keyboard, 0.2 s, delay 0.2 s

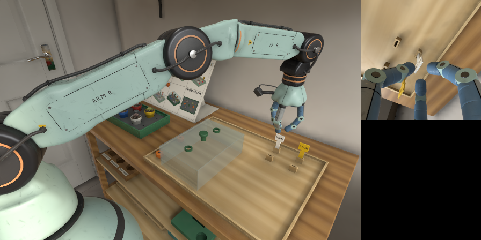R 320 365 585, -1 100 0, 70 1 71, 21, tips 0 -19 147, 17 9 146, -16 9 147. Base. Camera 474, -1 49 87, 100 3 0

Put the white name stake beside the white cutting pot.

-
